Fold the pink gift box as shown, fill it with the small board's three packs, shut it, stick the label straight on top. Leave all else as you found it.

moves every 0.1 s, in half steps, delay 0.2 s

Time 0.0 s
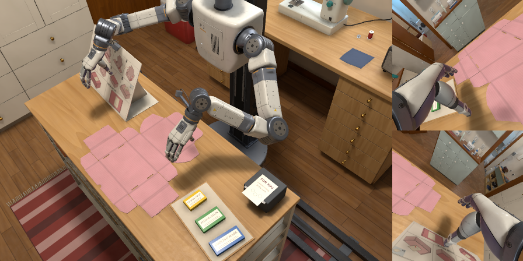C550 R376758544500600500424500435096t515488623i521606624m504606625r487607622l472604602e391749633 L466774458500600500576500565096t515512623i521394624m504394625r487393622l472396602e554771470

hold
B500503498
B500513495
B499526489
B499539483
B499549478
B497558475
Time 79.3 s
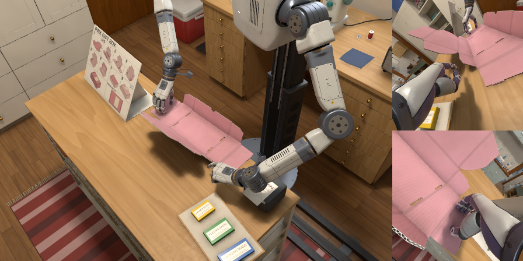C550 R444810547500600500447499415047t514519623i521583625m504580625r487583622l472584609e448704627 L502805441475595517576530443000t533422594i529390622m505460564r490462559l478463555e596728441

R524526497 L506502480500502498500 B503485506
R524526497504504497500 L508502480500504498500 B503484506
R526526497e502518479 L506500478 B503483507
R526526497506504499500 L506500478500504500500 B503483508
R526526495 L506500478 B503483508
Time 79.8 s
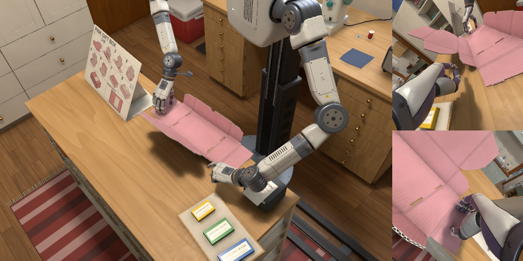C550 R444810547500600499447499415047t514519623i521583625m504580625r487583622l472584609e441706629 L502805441476596517576530443000t533422594i529390622m505460564r490462559l478463555e593726446

R526526495504504497500 L508502478 B503482507
R526526495504504497500 L508502478500502500500 B503482507
R526526495 L508502478500504500500 B503482508
R526526495506504499500 L506502478500504498500 B502482508
R526526495 L508502476500504498500 B502482508
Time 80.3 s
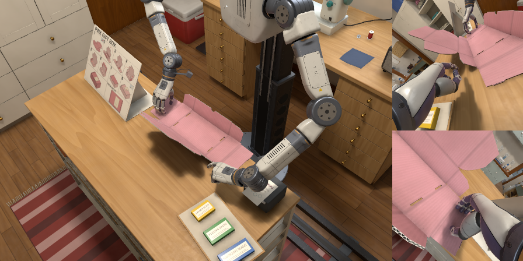C550 R444810547500600499447499415047t514519623i521582625m504580625r487583622l472584609e434709629 L502805441475595517577530443000t533422594i529390622m505460564r490462559l478463555e589726453

R527526495504504497500 L508500476 B503482507
R526526495504504497500 L508500476500502500500 B503482507
R526526495 L505502475500504500500 B502482508
R524526495506504499500 L506502477 B502483508
R524526495e508520476 L506502478 B502483507
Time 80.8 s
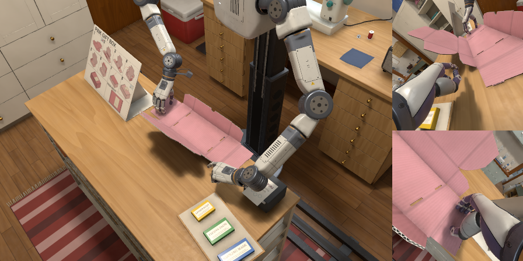C550 R444810547500600499447499415047t514519623i521582625m504580625r487583622l472584609e427713629 L502805441475595517577530443000t533422594i529390622m505460564r490462559l478463555e583725460

R524526495504504499500e508518476 L506502477500502500500 B502483507
R522526496e508518478 L506502478500504500500 B501484507
R520526496506504497500 L504500479 B501485506
R522526498 L506500480500502498500 B502485506
R520526498 L504500481500502498500 B502486506
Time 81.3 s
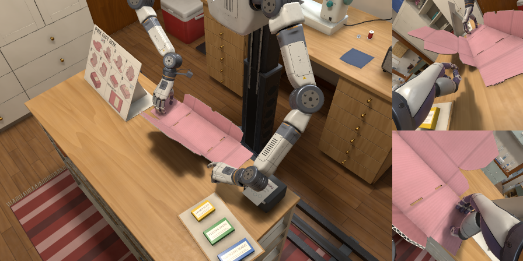C550 R444810547500600499447499415047t514519623i521583625m504580625r487583622l472584609e421715628 L502805441475595517576530443000t533422594i529390622m505460564r490462559l478463555e577725466

R518526499504502499500 L504502481 B501486506
R516526499 L502502481502502500500 B500487505
R516526501506504499500 L505502483500504500500 B501488505
R516526501 L503502485 B501489505
R515526501 L503502485 B501490505
